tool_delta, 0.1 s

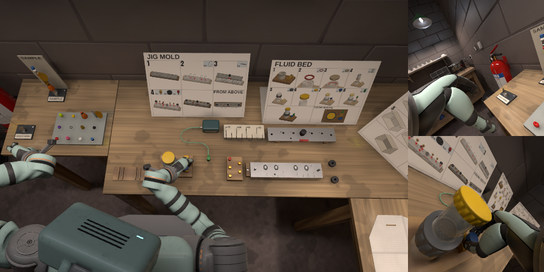R -83 1127 321, 15 98 13, 74 -20 64, 18, tips 14 25 104, 20 54 105, 6 56 105. L -655 1002 356, -26 87 42, 93 35 -15, 72, tips 13 3 105, 19 -82 106, 5 -82 105. Base. Camera 1187, 0 93 38, 100 0 0

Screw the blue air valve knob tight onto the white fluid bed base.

R498500500499500500485t501513496i500495499m499493497 L500500500500500500500t500500500i500500500m500500500 B500500500
